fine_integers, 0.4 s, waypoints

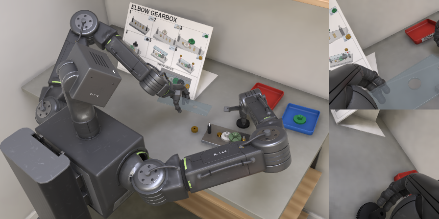R 593 -156 882, 0 -1 -100, 82 57 -1, 26, tips 12 20 105, 20 58 105, 6 59 105, -9 34 51, -18 33 46. L 460 20 953, 6 -22 -97, -97 -26 0, 36, tips 13 -11 104, 20 -64 105, 5 -56 105, -9 -36 47, -18 -35 43. Base. Camera -303 -671 1909, 51 52 -69, 66 -75 -8
59327,-15616,88150,-14488,-27853,105,2572,1247,2026,10451,1989,5840,10503,565,5876,10532,-862,3383,5095,-1837,3330,4623,45978,2028,95282,23692,-18200,2727,3591,1266,-1116,10431,1996,-6381,10468,519,-5553,10492,-887,-3566,4732,-1831,-3498,4312,0,0,0

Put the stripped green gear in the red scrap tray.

58621,-15571,91150,-14516,-27906,75,2644,1258,1975,10453,1964,5856,10503,563,5901,10530,-859,3331,5362,-1728,3212,4882,46014,1963,95269,23754,-18225,2770,2154,1366,-2293,10326,1900,-5799,10469,535,-4965,10315,-809,-3494,4786,-1772,-3409,4303,25,0,-4
